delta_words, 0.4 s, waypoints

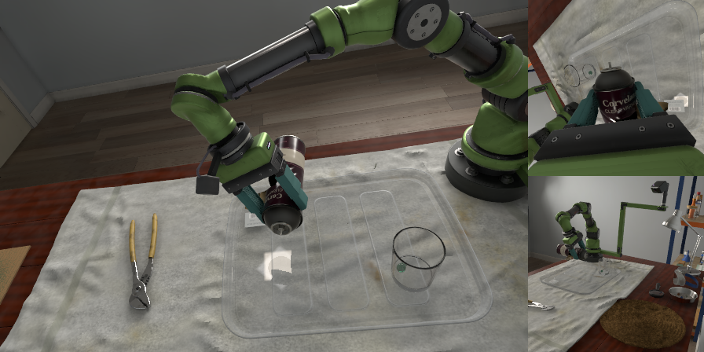R -48 430 363, 41 88 -22, -89 44 9, 64. Camera 615, -13 69 71, 98 18 0

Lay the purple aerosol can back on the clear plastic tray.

R left 35 down 42 away 17 ccw 11 tipleft 23 close 10
